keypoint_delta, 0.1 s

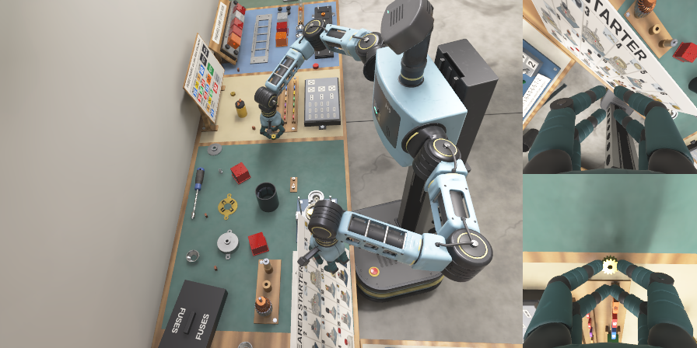R -154 1302 1168, 0 100 9, -100 0 5, 15, tips 19 -15 130, 19 16 130, -19 6 127, -19 -6 127. L 15 1044 466, 0 100 1, -62 -1 78, 9, tips 19 12 131, 19 -13 131, -19 -13 131, -19 13 131. Base. Camera 2124, -13 80 59, 99 16 0

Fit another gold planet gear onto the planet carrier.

R500494500486501500515501499t500513495i500479491m500489494r500511494 L500500500497500503503500496t500500500i500500500m500500500r500500500 B500500500
